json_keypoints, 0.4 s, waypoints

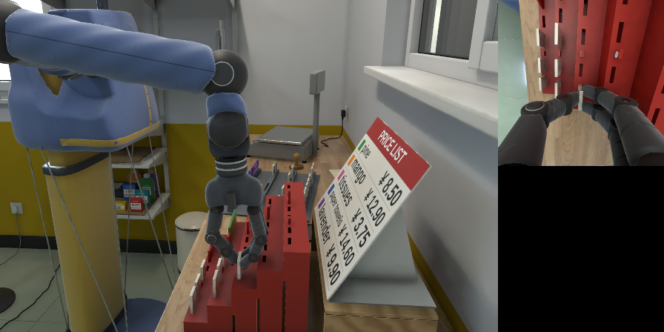R 748 -704 162, 7 2 -100, 98 17 7, 0, tips 0 -12 176, 15 10 178, -15 10 178. Base. Camera 950 -1421 586, -23 92 -30, 97 24 -1
{"arm": {"points": [739.7, -706.0, 281.4, 738.1, -705.6, 161.0, 757.7, -702.2, 162.4], "thumb": [0.0, -12.3, 176.0], "index": [15.2, 9.8, 177.5], "middle": [-15.2, 9.6, 177.5]}, "base": [0.0, 0.0, 0.000]}

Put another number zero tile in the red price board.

{"arm": {"points": [738.2, -705.1, 276.7, 737.1, -705.3, 156.3, 756.8, -701.8, 157.8], "thumb": [0.0, 12.7, 162.9], "index": [15.2, -9.9, 167.9], "middle": [-15.2, -10.0, 167.9]}, "base": [-0.1, -0.1, 0.000]}
